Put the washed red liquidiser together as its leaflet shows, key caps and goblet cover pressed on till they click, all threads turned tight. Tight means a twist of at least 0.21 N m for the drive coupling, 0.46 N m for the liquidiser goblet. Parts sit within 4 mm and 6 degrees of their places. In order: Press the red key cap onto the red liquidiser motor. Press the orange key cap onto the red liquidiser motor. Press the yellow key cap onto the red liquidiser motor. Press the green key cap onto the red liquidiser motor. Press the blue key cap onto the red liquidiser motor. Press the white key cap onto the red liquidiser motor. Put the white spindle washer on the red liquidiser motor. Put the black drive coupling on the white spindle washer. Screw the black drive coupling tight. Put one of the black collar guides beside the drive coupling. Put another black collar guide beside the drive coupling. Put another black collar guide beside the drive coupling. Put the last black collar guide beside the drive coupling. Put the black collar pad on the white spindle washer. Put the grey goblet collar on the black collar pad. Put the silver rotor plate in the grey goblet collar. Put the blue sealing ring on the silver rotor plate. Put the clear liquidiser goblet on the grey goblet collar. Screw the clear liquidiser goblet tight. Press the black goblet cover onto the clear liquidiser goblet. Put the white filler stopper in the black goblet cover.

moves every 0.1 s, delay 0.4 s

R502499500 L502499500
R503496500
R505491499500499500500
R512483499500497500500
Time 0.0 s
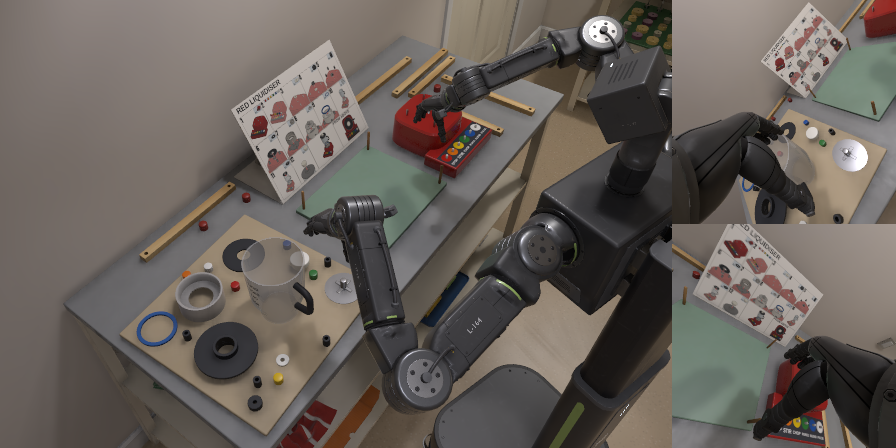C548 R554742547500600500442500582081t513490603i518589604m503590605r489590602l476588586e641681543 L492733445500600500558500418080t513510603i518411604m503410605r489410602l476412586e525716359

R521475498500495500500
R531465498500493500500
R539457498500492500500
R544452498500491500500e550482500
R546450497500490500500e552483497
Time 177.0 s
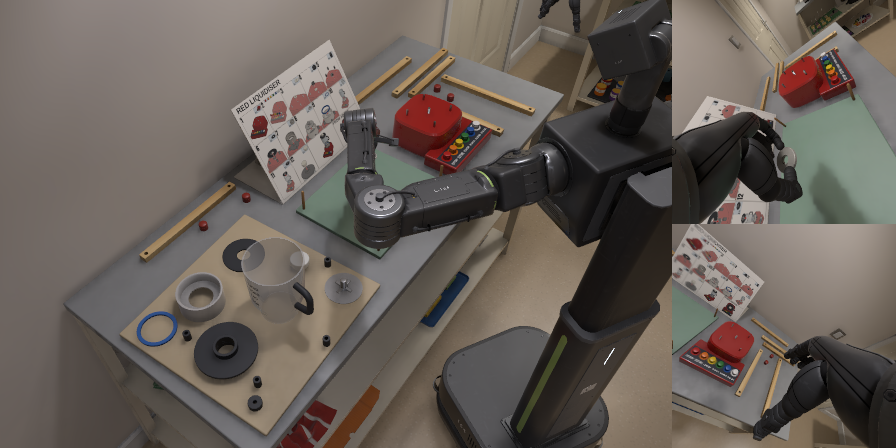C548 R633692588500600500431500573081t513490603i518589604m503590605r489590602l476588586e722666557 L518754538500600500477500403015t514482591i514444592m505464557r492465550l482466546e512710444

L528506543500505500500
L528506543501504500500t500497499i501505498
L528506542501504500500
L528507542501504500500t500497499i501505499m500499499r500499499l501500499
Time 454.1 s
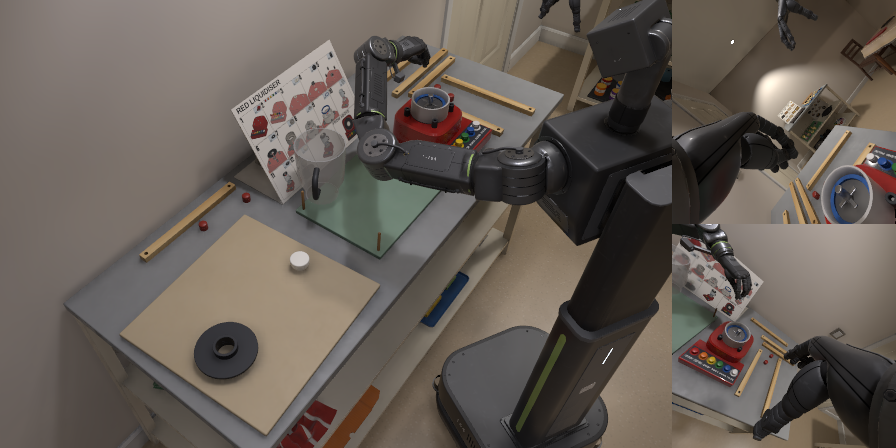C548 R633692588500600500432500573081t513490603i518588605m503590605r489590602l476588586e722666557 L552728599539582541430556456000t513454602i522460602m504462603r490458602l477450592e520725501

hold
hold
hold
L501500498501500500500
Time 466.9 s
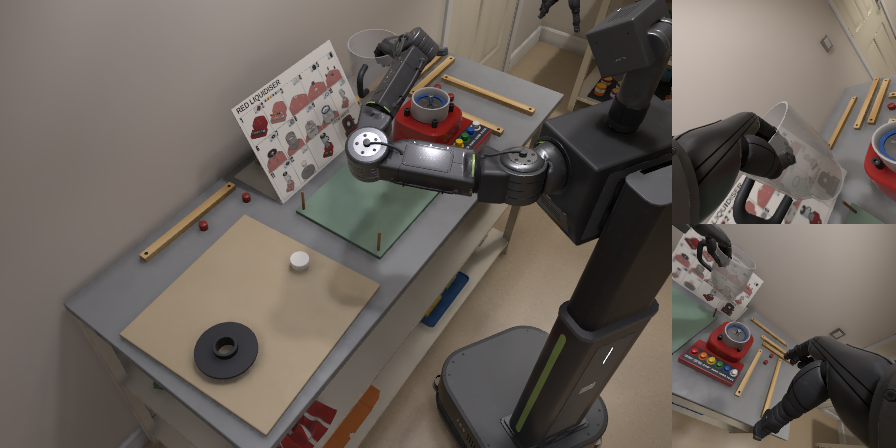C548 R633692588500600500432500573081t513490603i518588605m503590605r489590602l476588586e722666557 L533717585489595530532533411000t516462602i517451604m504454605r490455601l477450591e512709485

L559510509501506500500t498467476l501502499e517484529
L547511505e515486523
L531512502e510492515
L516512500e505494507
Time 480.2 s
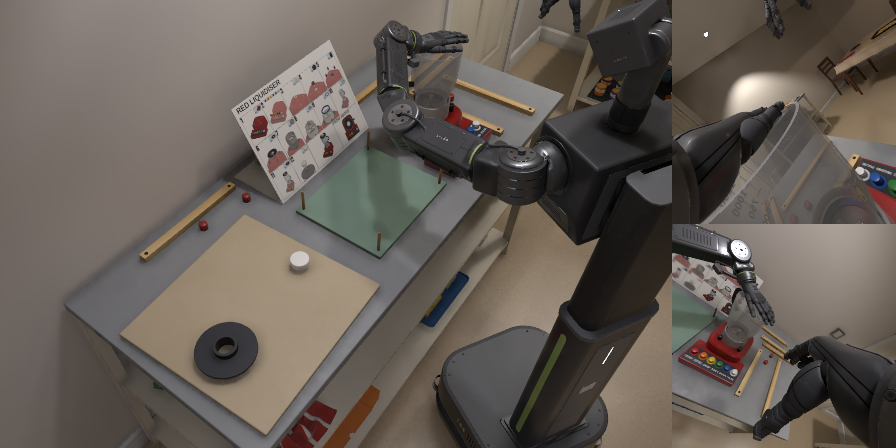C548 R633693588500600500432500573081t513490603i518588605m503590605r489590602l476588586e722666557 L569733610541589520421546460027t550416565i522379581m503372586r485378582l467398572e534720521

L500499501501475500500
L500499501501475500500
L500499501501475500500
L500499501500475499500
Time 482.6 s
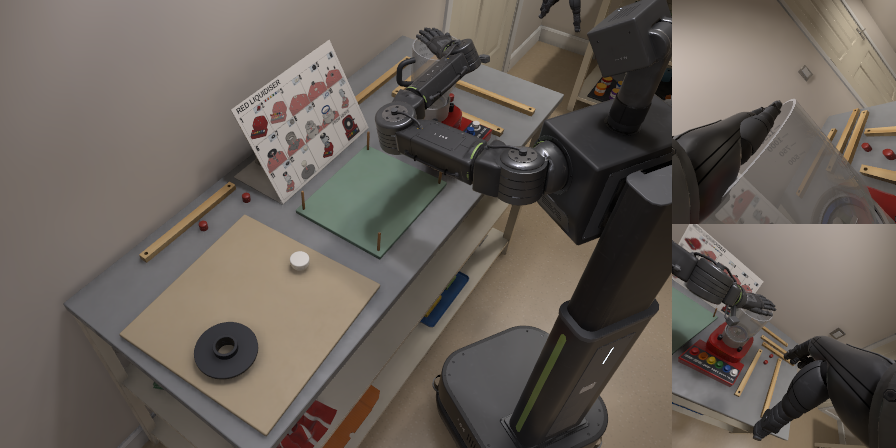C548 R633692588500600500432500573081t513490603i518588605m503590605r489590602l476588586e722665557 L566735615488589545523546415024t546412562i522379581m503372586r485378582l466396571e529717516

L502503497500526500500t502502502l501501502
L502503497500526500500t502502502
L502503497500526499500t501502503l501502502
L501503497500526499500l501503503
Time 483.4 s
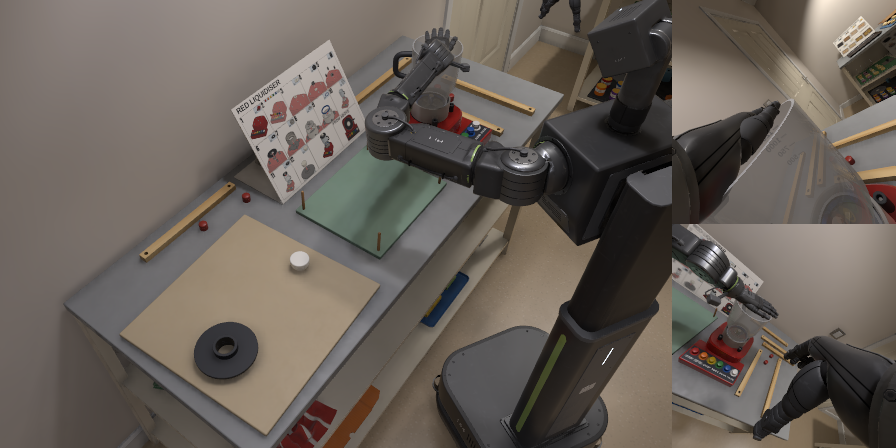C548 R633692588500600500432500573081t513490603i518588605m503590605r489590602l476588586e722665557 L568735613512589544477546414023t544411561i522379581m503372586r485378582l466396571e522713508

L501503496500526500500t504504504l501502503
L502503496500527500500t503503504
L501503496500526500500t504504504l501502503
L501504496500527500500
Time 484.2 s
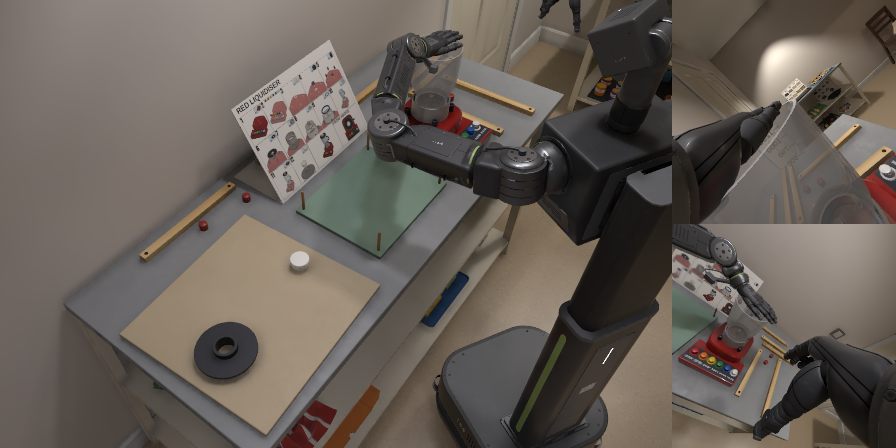C548 R633692588500600500432500573081t513490603i518588605m503590605r489590602l476588586e722665557 L569735611533589533437546437024t546412562i522379581m503372586r485378582l467396571e526718512

L501504498l500502502
Ll500501502
Ll500501501
Lt503504503l500502502
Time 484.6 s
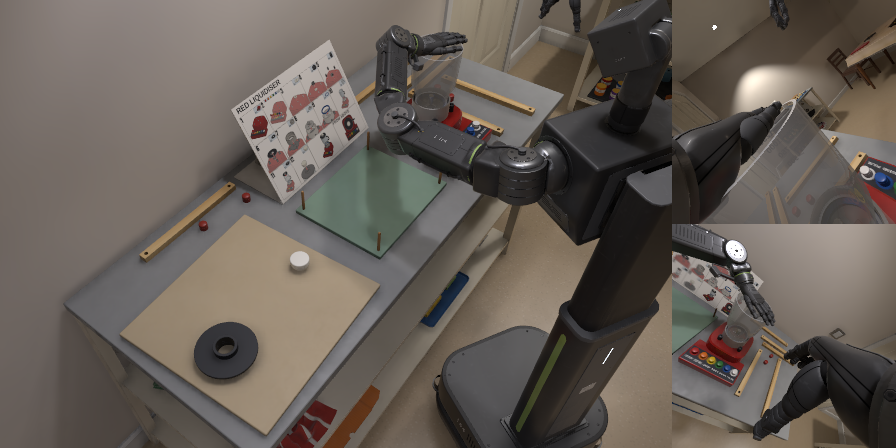C548 R633692588500600500432500573081t513490603i518588605m503590605r489590602l476588586e722665557 L569735610541588521422547459024t546412562i522379581m503372586r485378582l467397572e534719521

L501503499
L500497499t505504503l500503503
L500492499t508506503
L500491500501493501500t504503503e491494492
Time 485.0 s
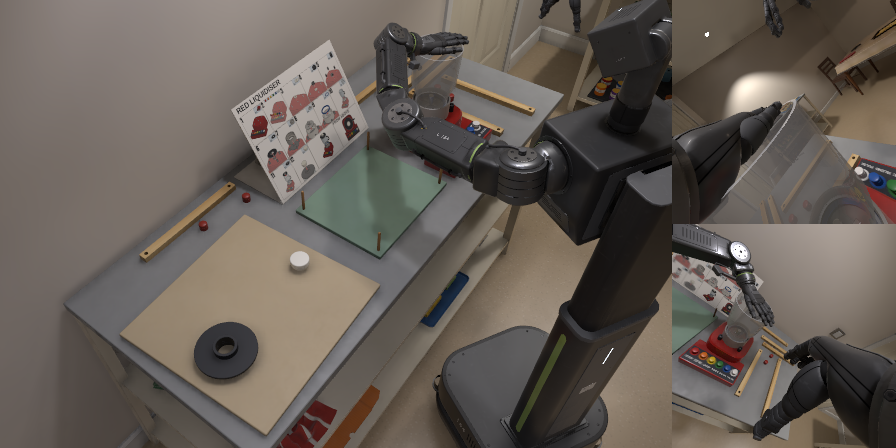C548 R633692588500600500432500573081t513490603i518588605m503590605r489590602l476588586e722665557 L569735610542589520420546461024t546413562i522379581m503372586r485378582l467397571e535719522

L501493500501485501500t501502502l500502503
L501496500501478500500t497500502l500499499
L500498500501476500500t496496498l500498498
L500499500501475500500t497496497
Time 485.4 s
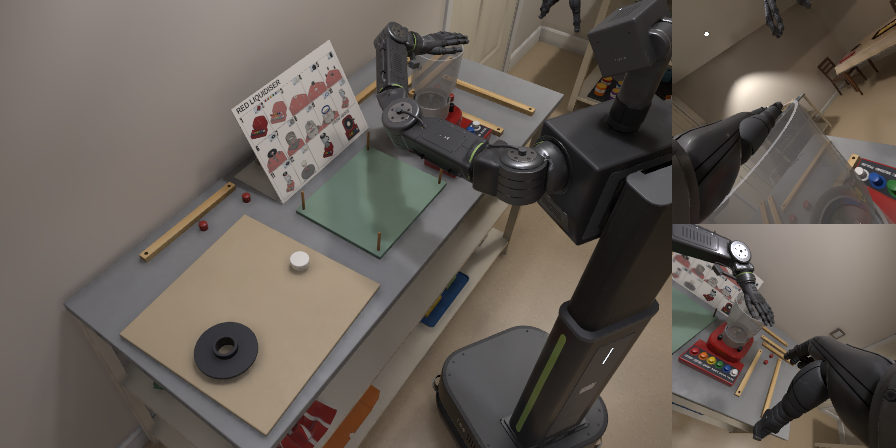C548 R633693588500600500432500573081t513490603i518588605m503590605r489590602l476588586e722665557 L569734610542589520420546461028t548416564i522379581m503372586r485378582l467399573e534718521

L500499502500475500500t499497497l500498498
L500499502500475500500
L500499502501475500500
L500499501501475500500e490476488
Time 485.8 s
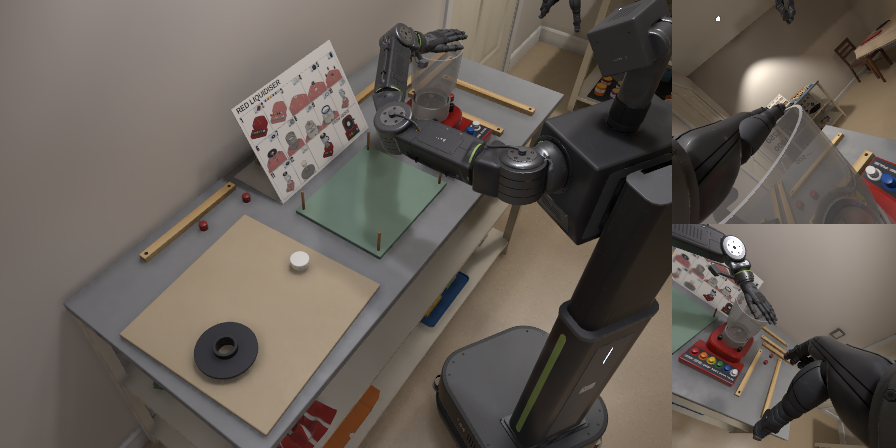C548 R633692588500600500432500573081t513490603i518588605m503590605r489590602l476588586e722665557 L569733611536589527429545447028t548416566i522379581m503372586r485378582l467399573e528717516

L500499501501475499500t501500499
L501498500501476499500
L500499501501476499500t500500499
L500499501500476500500t499500500
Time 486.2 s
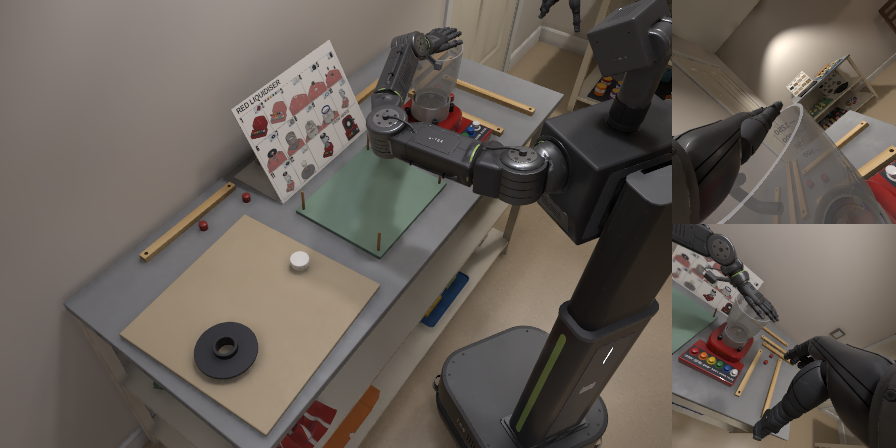C548 R633692588500600500432500573081t513490603i518588605m503590605r489590602l476588586e722665557 L568733612525589537449545427025t547413563i522379581m503372586r485378582l467397571e522712509

L499499502500475500500
L499498502501474500500
L498498502501474500500
L498498501501474500500e510506514
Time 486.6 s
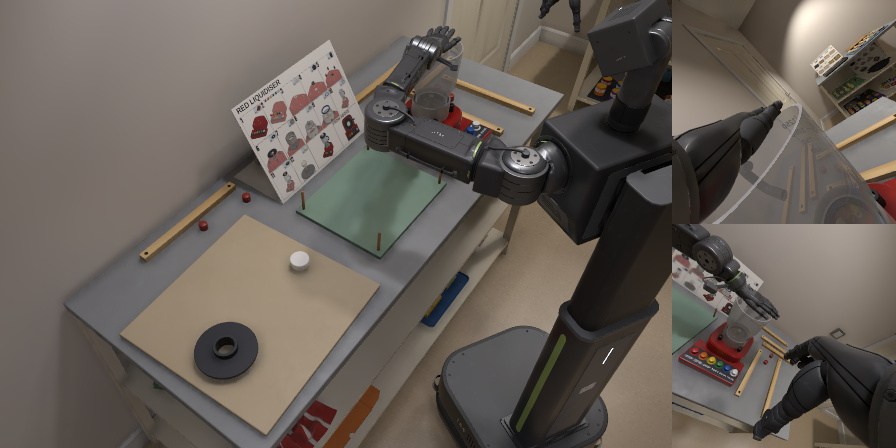C548 R633692588500600500432500573081t513490603i518588605m503590605r489590602l476588586e722665557 L568734613515589543470545416025t547413562i522379581m503372586r485378582l467397571e521707508

L498499501501474500500
L498499501501474500500
L498500501501476500500
L498504500500482500500
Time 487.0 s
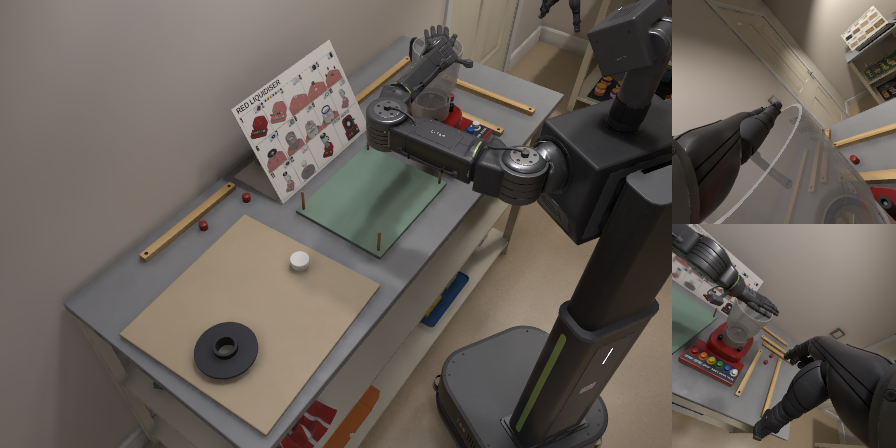C548 R633692588500600500432500573081t513490603i518588605m503590605r489590602l476588586e722665557 L567733614504589545492545411025t546413562i522379581m503372586r485378582l467397571e523709510

L499509500
L499510500500496501500
L499508500500500501500
L500504499500508501500
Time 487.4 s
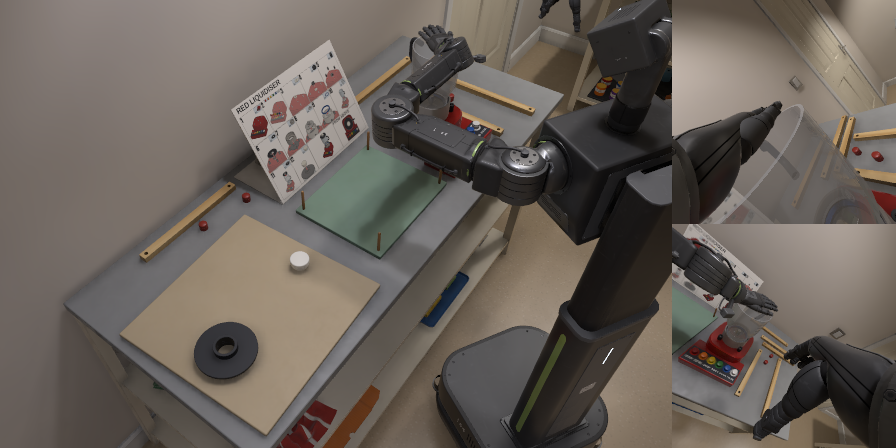C548 R633692588500600500432500573081t513490603i518588605m503590605r489590602l476588586e722665557 L566733615491589545520546413025t546413562i522379581m503372586r485378582l467397571e527711515

L501504498500515500500
L502504498500522500500l500501501e487498484
L501504497500525500500t500501501e487495484
L501504497500526500500t501501502
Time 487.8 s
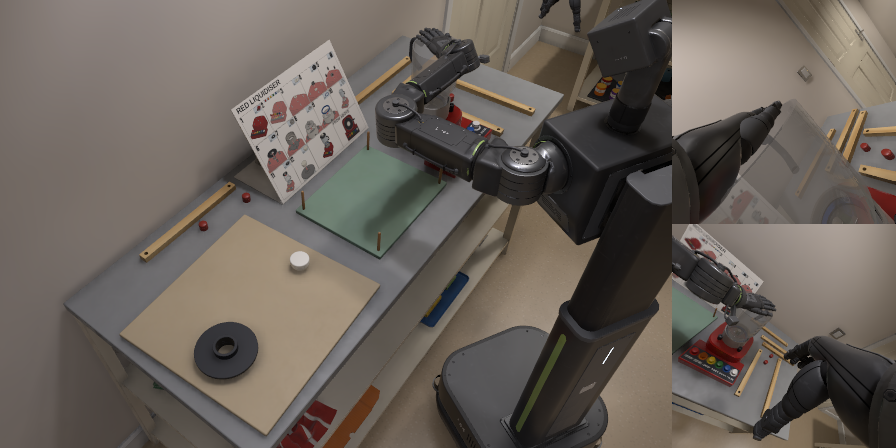C548 R633692588500600500432500573081t513490603i518588605m503590605r489590602l476588586e722665557 L566735615488589545524546415024t546412562i522379581m503372586r485378582l467396571e528712516

L502504497500526500500l500501502
L502504497500526499500
L502504497500526499500t503503503l501502502
L501504497500526499500t504503503l501503503
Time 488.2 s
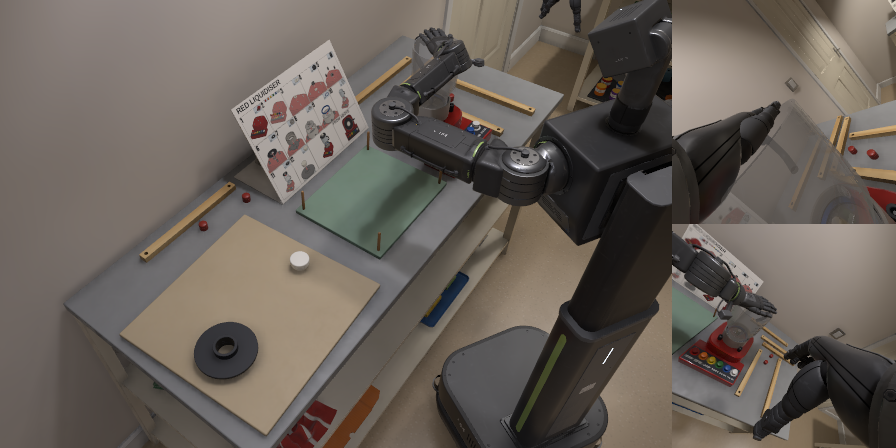C548 R633692588500600500432500573081t513490603i518588605m503590605r489590602l476588586e722666557 L567736615497589546504546411024t545412561i522379581m503372586r485378582l466396570e524710511

L501504497501525500500
L500504497501525500500t505504503l501502503
L500504497501524500500
L501504497500525500500t505504504l502503503
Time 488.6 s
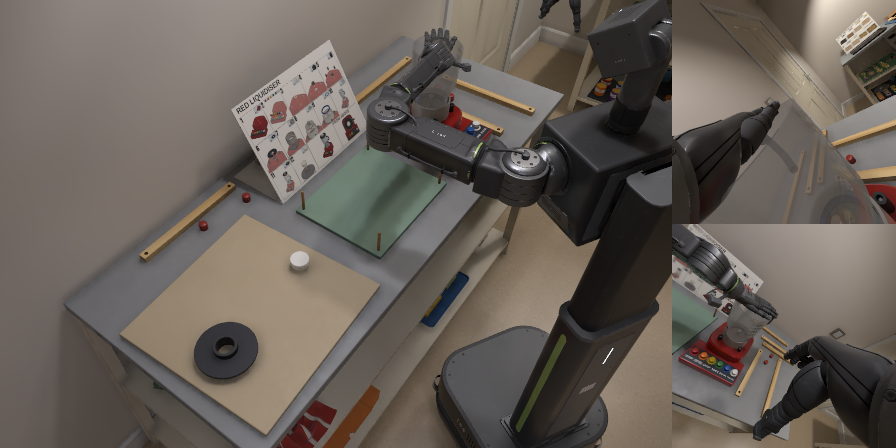C548 R633692588500600500432500573081t513490603i518588605m503590605r489590602l476588586e722666557 L568736614510589544479545413023t544411561i522379581m503372586r485378582l466396570e522706508

L501504497500526500500t503504504l501502502
L501504496500527499500
L501504495501527499500t504504504l501503503
L501504495501526500500t506505505
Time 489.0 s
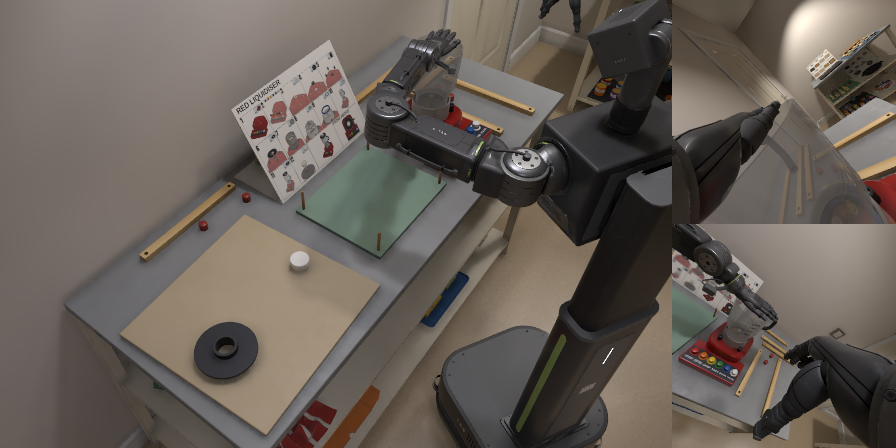C548 R633692588500600500432500573081t513490603i518588605m503590605r489590602l476588586e722666557 L568736613520589541459545421023t545412561i522379581m503372586r485378582l466396571e522706508

L501504495501526500500t506505504
L501504495500526500500t505505504l501503503e523503526
L500505496500525500500t503504504l500503504e525497526
L501505497500518500500t504504504e520496521
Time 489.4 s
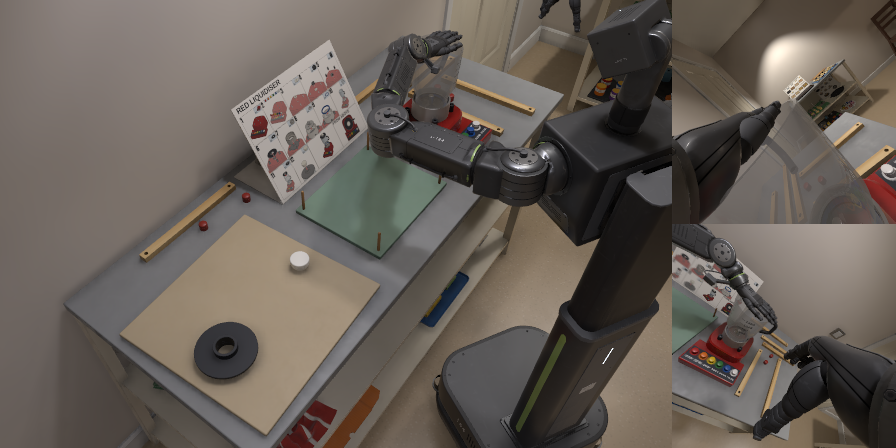C548 R633692588500600500432500573081t513490603i518588605m503590605r489590602l476588586e722666557 L569736612532589533439546435024t546412561i522379581m503372586r485378582l467396571e525715511

Le512498511
L501505498t504504504l500502503
Lt503504504l500502502
L500505499501501501500t504504503
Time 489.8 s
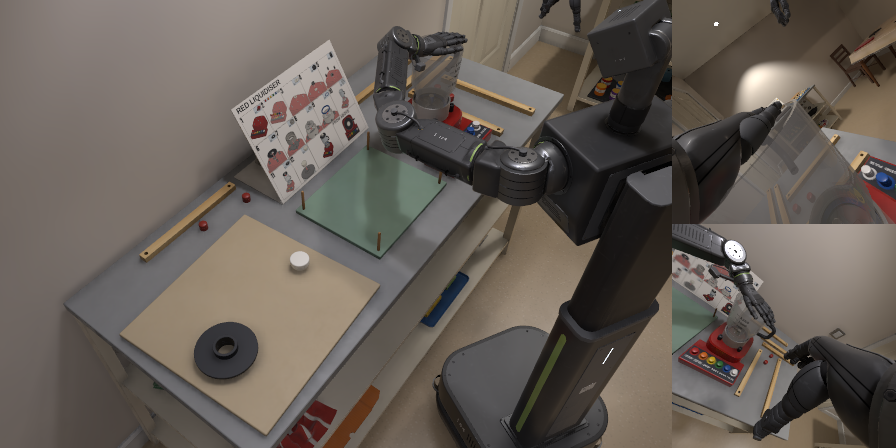C548 R633692588500600500432500573081t513490603i518588605m503590605r489590602l476588586e722665557 L569736610541589522422547457025t546413562i522379581m503372586r485378582l467397572e533716520

Lt503503503
hold
hold
L500499499t501502503
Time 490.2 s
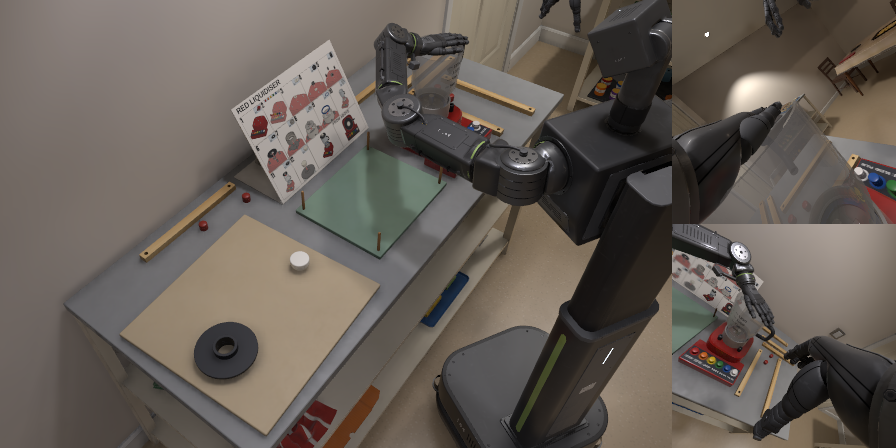C548 R633692588500600500432500573081t513490603i518588605m503590605r489590602l476588586e722665557 L569736610542588520420547461025t546413563i522379581m503372586r485378582l466397572e534715521

L500493499500499502500t500502503l501501501
L500492500500492502500t499501503l501501500
L500494501500485501500l501501500
L500496500500478500500t499499499l500500498
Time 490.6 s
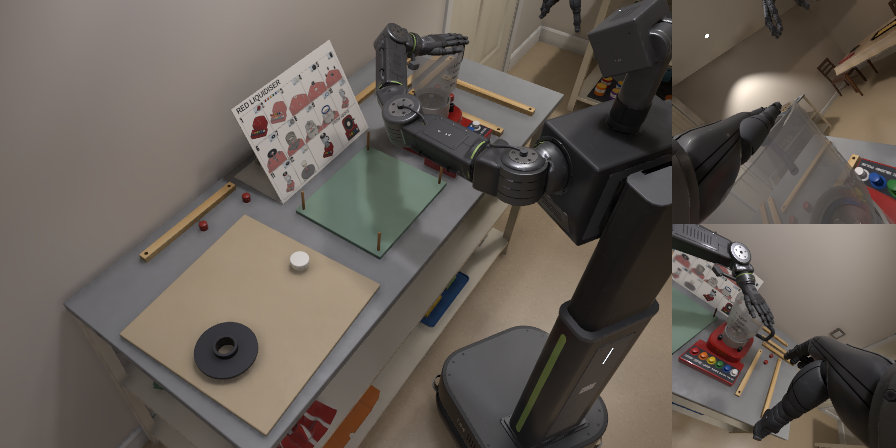C548 R633692588500600500432500573081t513490603i518588605m503590605r489590602l476588586e722665557 L569736610542588520420547462025t545413563i522379581m503372586r485378582l466397573e534715521

L500497500500476500500t502499498l499499497
L500498500500475500500t502499497l499498495
L501499501501475500500l499497495
L501499502501475500500l499498497
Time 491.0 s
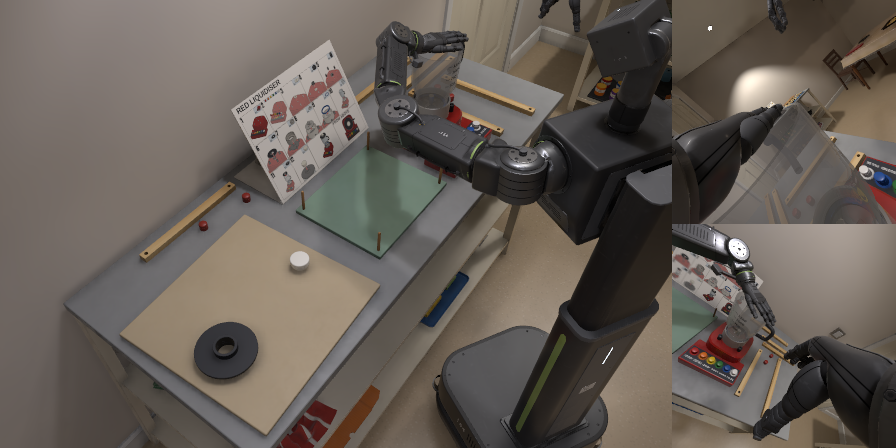C548 R633692588500600500432500573081t513490603i518588605m503590605r489590602l476588586e722665557 L569734611538589525425545452026t544414565i522379581m503372586r485378582l468400576e530715517

L501499502501475499500
L500499502501475499500l500500501e493468490
L500499501501475499500
L500499500501476500500
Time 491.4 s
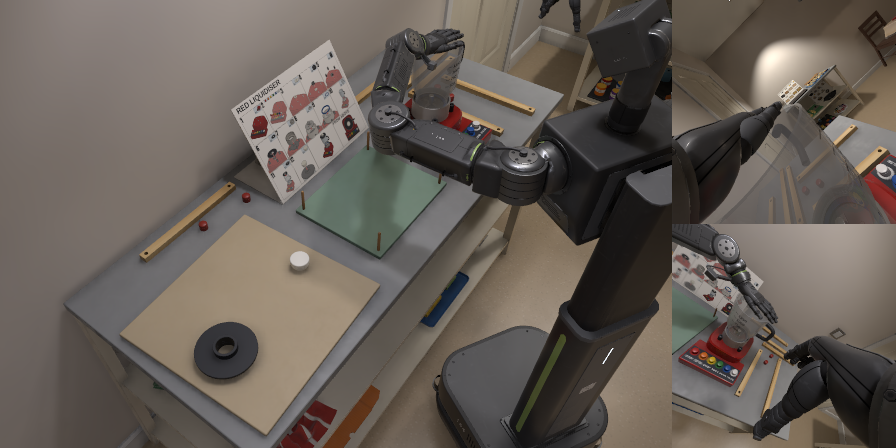C548 R633692588500600500432500573081t513490603i518588605m503590605r489590602l476588586e722665557 L569734612530589533439545435025t546413563i522379581m503372586r485378582l467398572e525713512

L500499499500477500500e503470499
L500499500500476500500l500500499
L500499501500475499500
L499498503501474500500
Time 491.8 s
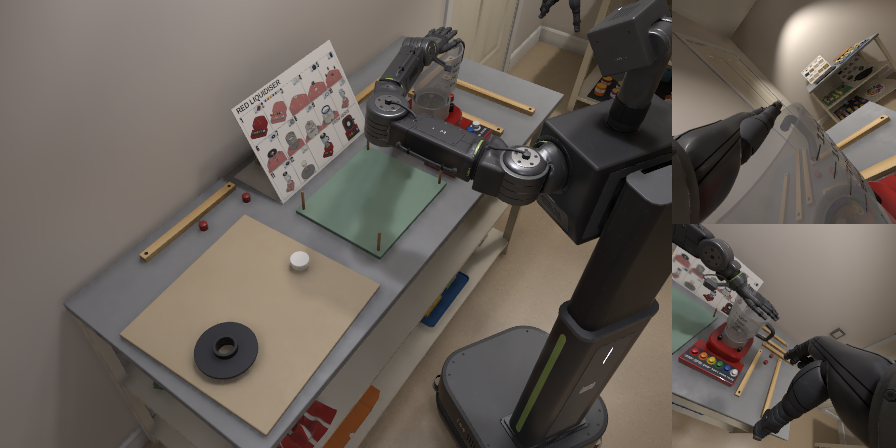C548 R633692588500600500432500573081t513490603i518588605m503590605r489590602l476588586e722665557 L568734613520589541460545420025t546413562i522379581m503372586r485378582l467397572e522704508

L498497503502474500500
L498497502501475500500l500500501e509507514
L498498501501475500500
L498499501501475500500l500500501
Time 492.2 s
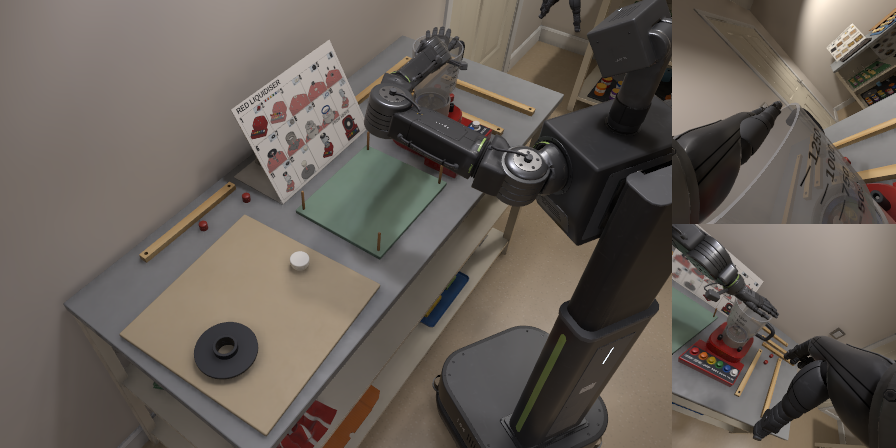C548 R633692588500600500432500573081t513490603i518588605m503590605r489590602l476588586e722666557 L568734613509589544482545412025t546413562i522379581m503372586r485378582l467397571e522698508

L498500501501476500500
L498505501500482500500
L499509500l500499499
L499510499500496501500l500499498
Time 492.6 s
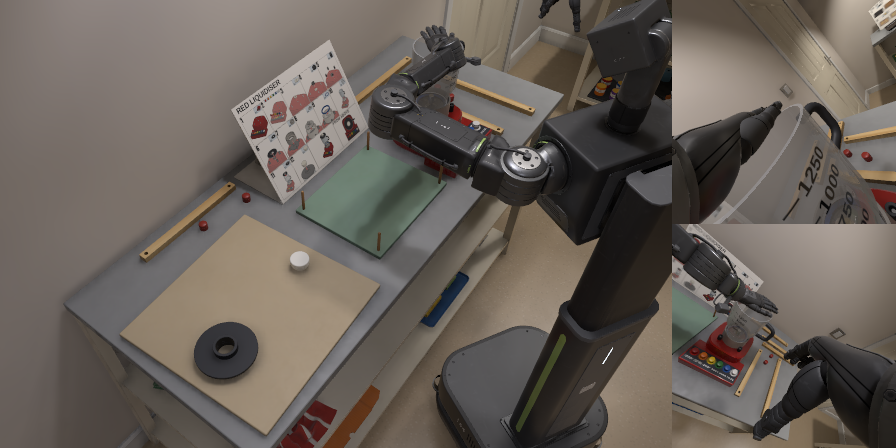C548 R633692588500600500432500573081t513490603i518588605m503590605r489590602l476588586e722665557 L567734614497589545507546411025t546413562i522379581m503372586r485378582l467397572e524702511

L499508499500500501500
L500505499500507501500t502501500l500501501
L501505499500515500500t502501501l499500500
L502505498500522500500l500501501e489498486
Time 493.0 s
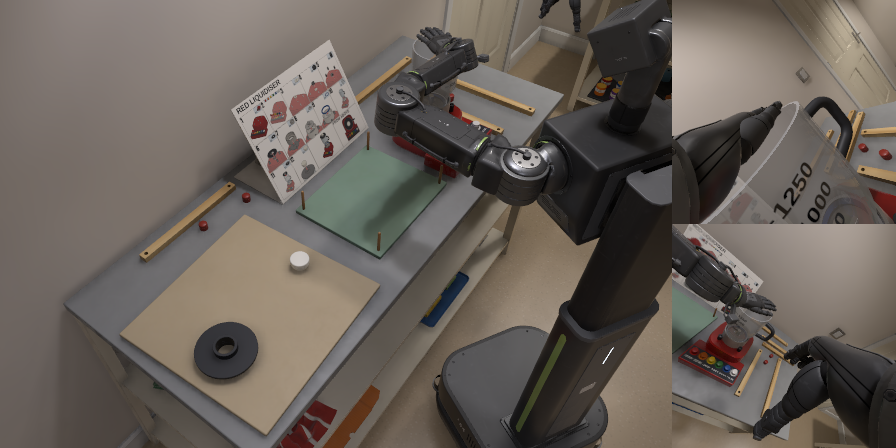C548 R633692588500600500432500573081t513490603i518588605m503590605r489590602l476588586e722665557 L566735615489589544523546414025t546413562i522379581m503372586r485378582l467396571e528703516

L502505497500525500500l500500499
L502505497500526500500t500501502
L502505497500526500500t501502502
L502505497500526499500t502502503
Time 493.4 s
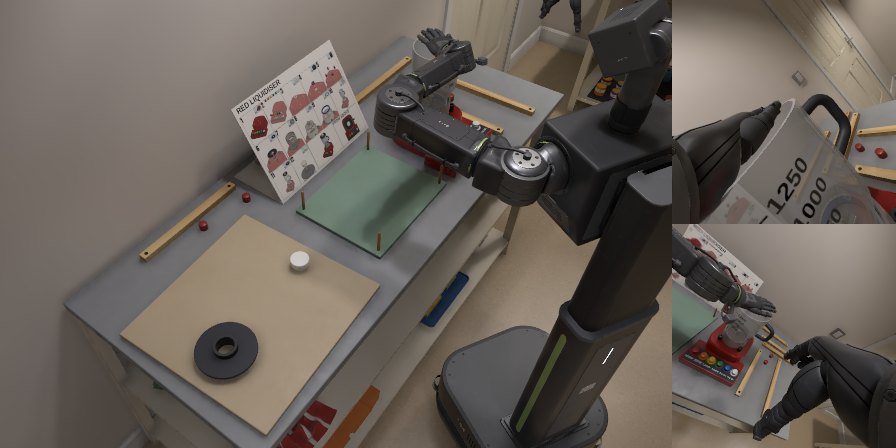C548 R634692588500600500432500573081t513490603i518588605m503590605r489590602l476588586e722665557 L566736615491589545516546413024t546412561i522379581m503372586r485378582l466396571e527704515

L502505497500525499500l501503503
L502505497501523499500e502475497
L501505497500520500500t503503503e505475501
L500505498501518500500t504504504i501501501l502504504e504484501
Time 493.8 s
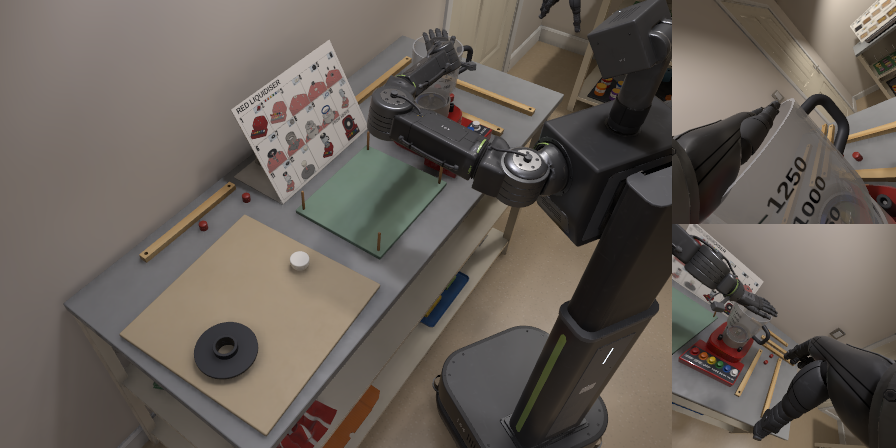C548 R633692588500600500432500573081t513490603i518588605m503590605r489590602l476588586e722666557 L568736614506589545488545412023t545411561i522379581m503372586r485378582l466396569e523701510

L500504500501518500500l502504505e498518502
L500504500501520500500t505504504r501501501l501502503e495546503
L500504498501523500500t505504504l501502503
L500505496501526500500t505504504l501502503
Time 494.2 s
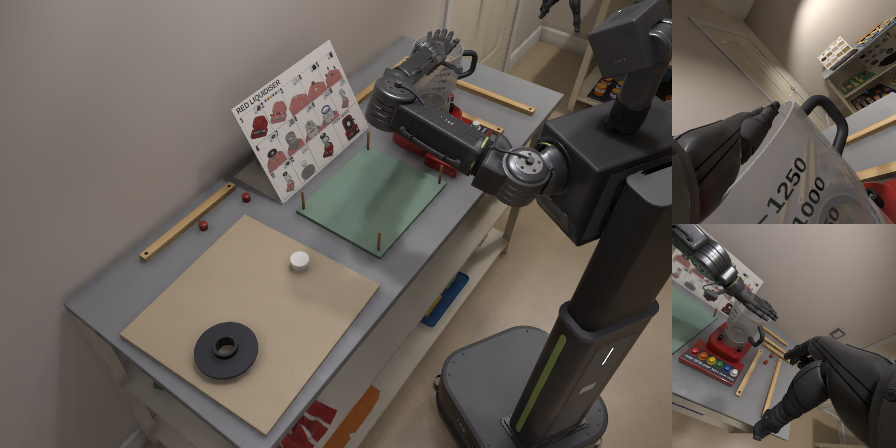C548 R633692588500600500432500573081t513490603i518588605m503590605r489590602l476588586e722665557 L569736613517589542467545417023t544411561i522379581m503372586r485378581l466396569e524693509

L500505495501526500500l501501502
L501505495500526500500t505504503r500499499l501502503
L501505495500526500500
L501505496500526500500t505505504
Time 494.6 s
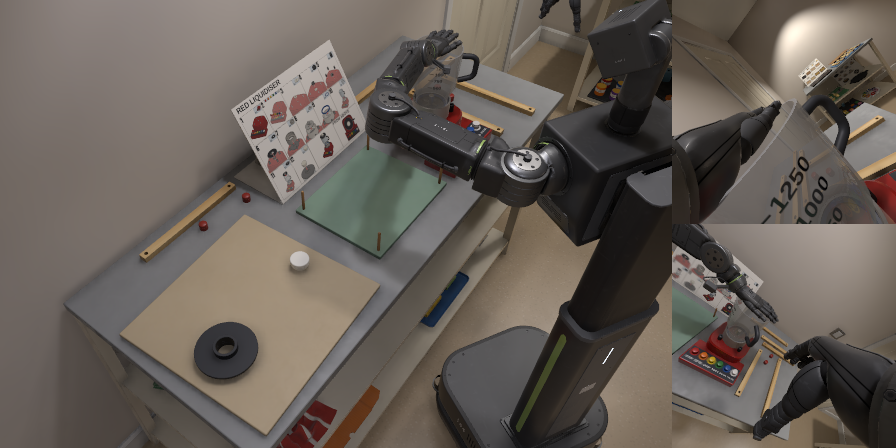C548 R633692588500600500432500573081t513490603i518588605m503590605r489590602l476588586e722666557 L569736613526589538450546427023t546412561i523380581m503372586r486379582l467396571e523706509

L501505496501526500500t505505505i499500500
L501505496501525500500t504505505l500502503
L501505497501519500500t505505505
L501505498t504505505l499502502
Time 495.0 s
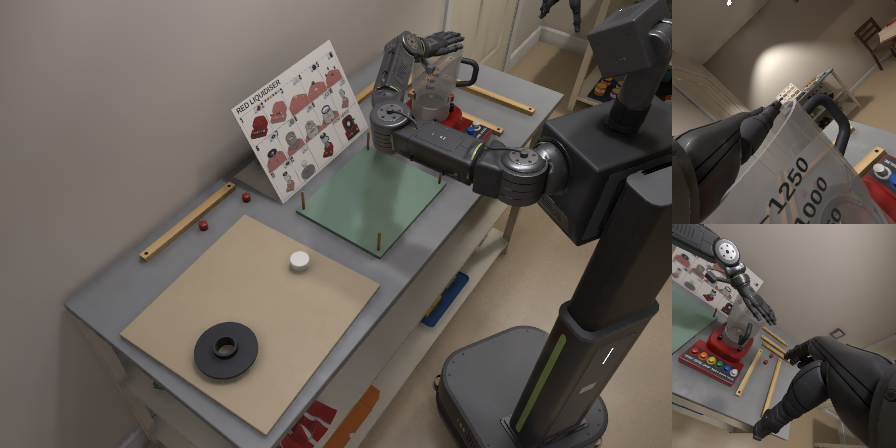C548 R633692588500600500432500573081t513490603i518588605m503590605r489590602l476588586e722666557 L569736611536589529431546444024t546412561i523380581m503372586r486378582l467396571e527714514

hold
Ll500502502
Lt504504504
hold
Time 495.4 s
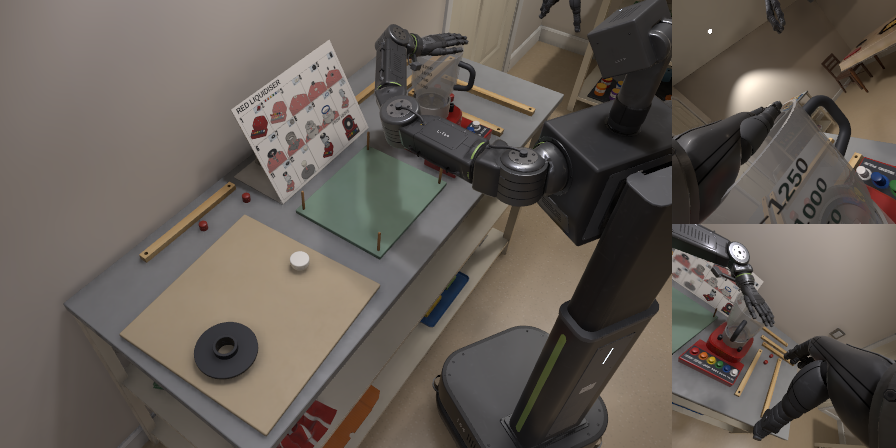C548 R633692588500600500432500573081t513490603i518588605m503590605r489590602l476588586e722666557 L569736610542588520421547461024t547413562i522380581m503372586r486378581l467397572e533715521

L500503499l500501501
L500497499
L499493499500497502500t505505503l500501500e496492497
L500493500500490502500l500501500e488491488
L500495500500482501500t504503501l500500499e481494481
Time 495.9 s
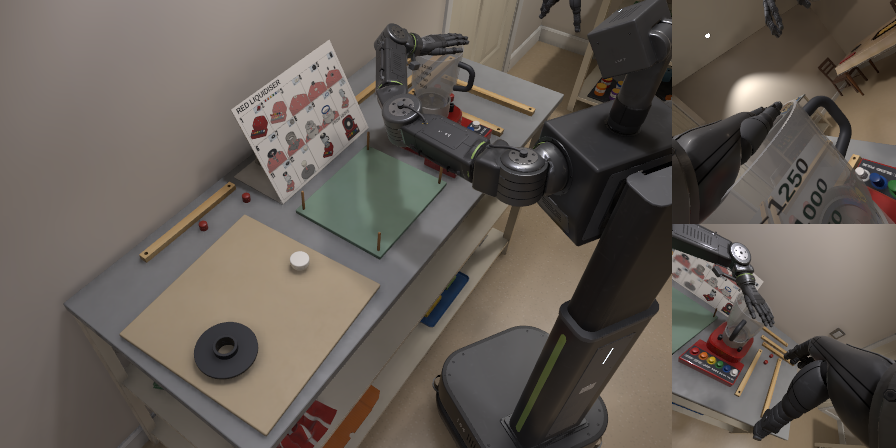C548 R633692588500600500432500573081t513490603i518588605m503590605r489590602l476588586e722666557 L569736610542588520420547462024t546413563i522380581m503372586r486378581l467398573e534715521

L501497500500477500500t504502501l499498497
L501498500501475500500t502501500
L501498501501475500500t500500499
L500499502501475500500t500499498
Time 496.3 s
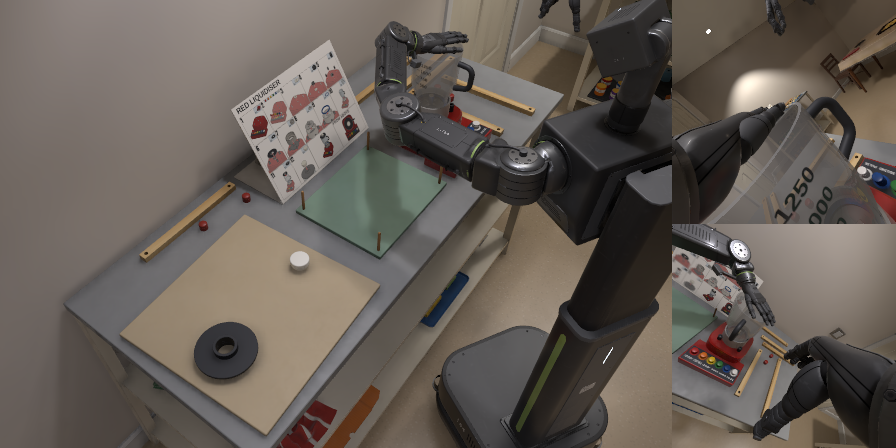C548 R633693588500600500432500573081t513490603i518588605m503590605r489590602l476588586e722666557 L569734611539589523423545455029t550417566i522380581m503372586r486378581l467400575e530713518

L500499502501475500500t498497497l500498497
L500499502501475500500t497497498e493467489
L501499501501475500500t498497498
L501499501500476500500t497498499
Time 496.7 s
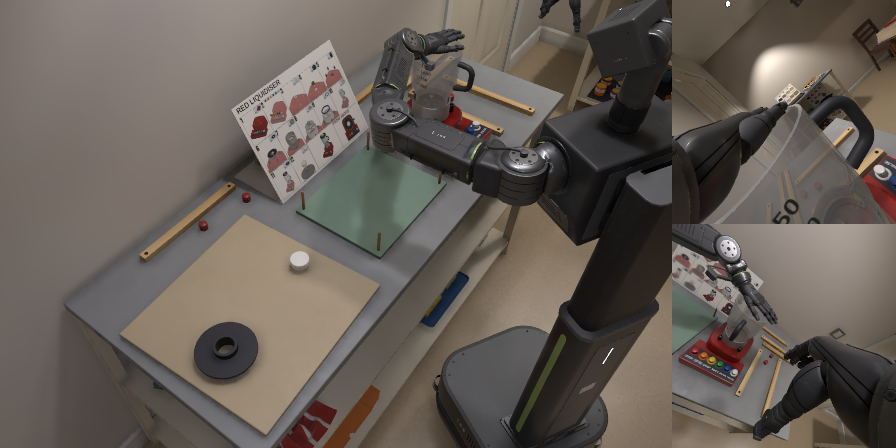C548 R633692588500600500432500573081t513490603i518588605m503590605r489590602l476588586e722665557 L569734612531589533439545435029t552417565i522380581m503372586r486378581l467399575e524711511

L500499500500478500500t497498500e509453501
L500499499500479499500
L499499500500478499500
L498499501501476499500
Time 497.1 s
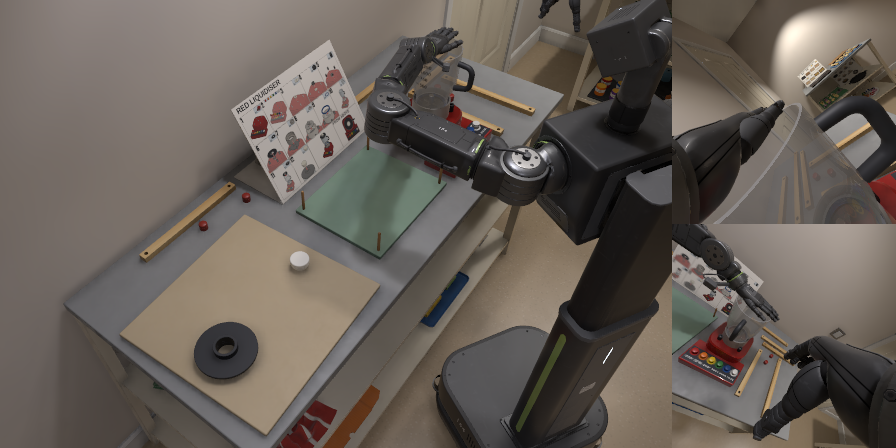C548 R633692588500600500432500573081t513490603i518588605m503590605r489590602l476588586e722665557 L568734613520589541459545421025t549414562i522380581m503372586r486378581l467399574e523698508

L497498503501474500500
L497497502502474500500
L498497502501474500500e508509513
L498498501501475500500
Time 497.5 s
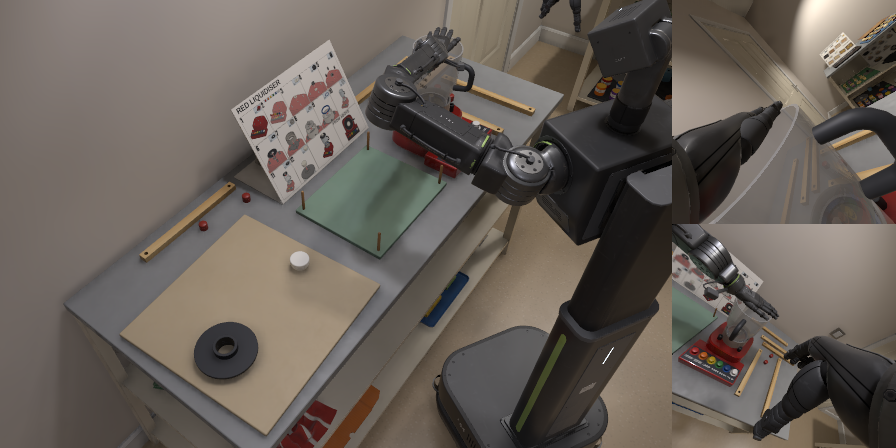C548 R633692588500600500432500573081t513490603i518588605m503590605r489590602l476588586e722665557 L568734613512589543476545414024t547413563i522380581m503372586r486378581l467399574e524693508

L499499501501475501500
L498500501501476501500
L499505501500482501500
L499510500
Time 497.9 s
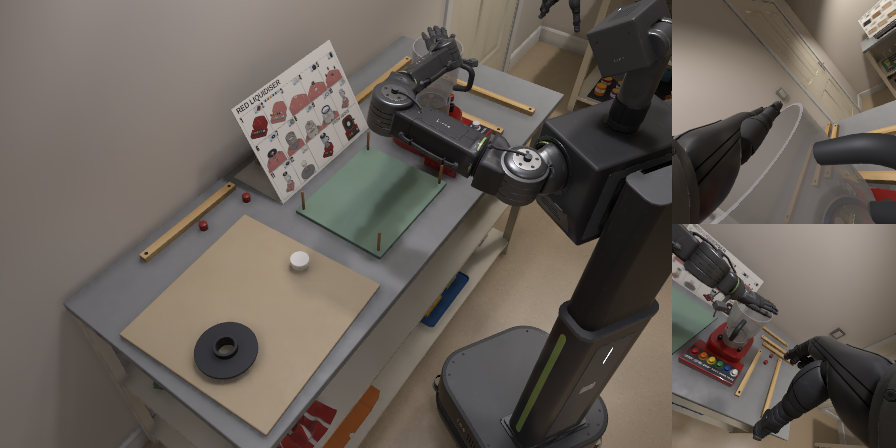C548 R633692588500600500432500573081t513490603i518588605m503590605r489590602l476588586e722665557 L567734614500589545502545411024t547413563i522380581m503372586r486378581l467399574e524699510

L499511500
L499508499500500500500
L500506499500508500500l499499499e497501497
L501505498500516500500
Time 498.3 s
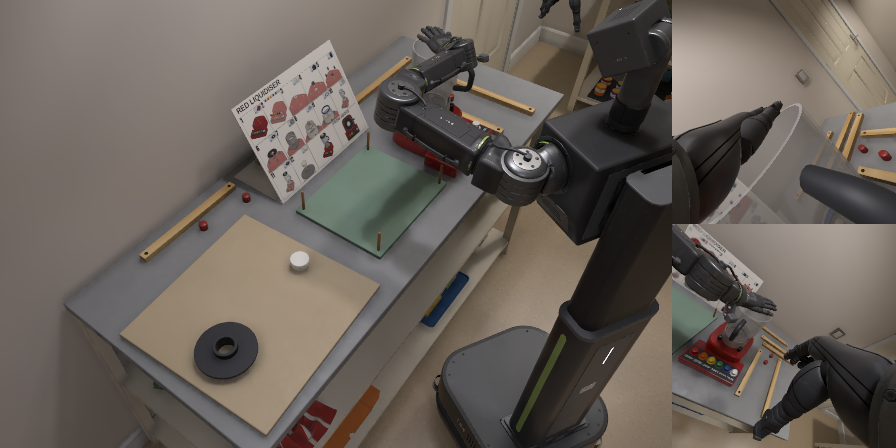C548 R633692588500600500432500573081t513490603i518588605m503590605r489590602l476588586e722665557 L566735615488589545523546414024t547413563i522380581m503372586r486378581l467399574e528700516

L501505498500522500500
L501505497500525500500l500500499
L501505498500525500500t502502501l500500499
L502505497500526500500t502502502
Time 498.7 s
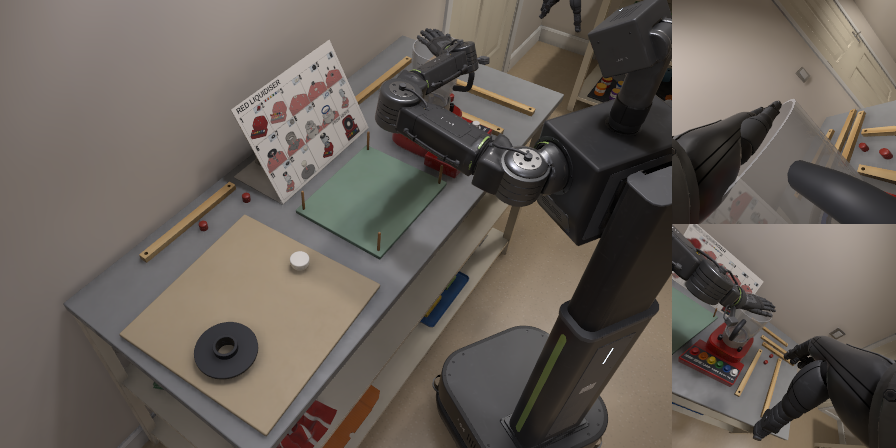C548 R634692588500600500432500573081t513490603i518588605m503590605r489590602l476588586e722665557 L566736615490589545519546413023t545412562i522380581m503372586r486378581l466396571e528701515

L502505497500526499500t503502502l500500499e495487490
L502505497500526499500t501502503l501501500e500477494
L503506497500524499500t503503503l501500499e508464500
L504507498500522499500t504503503i501500500l501501500e522447508
